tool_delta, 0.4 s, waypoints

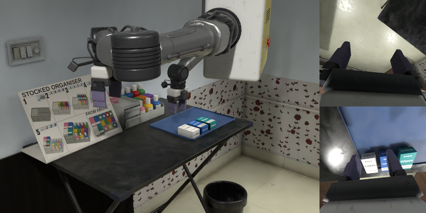R 79 611 1729, 0 100 1, 66 0 75, 59. L -157 358 1111, 0 100 0, 32 0 95, 94. Base. Camera 1467, 0 33 94, 100 1 0

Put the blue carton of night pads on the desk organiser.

R402542525500500500500 L500500500 B500500500
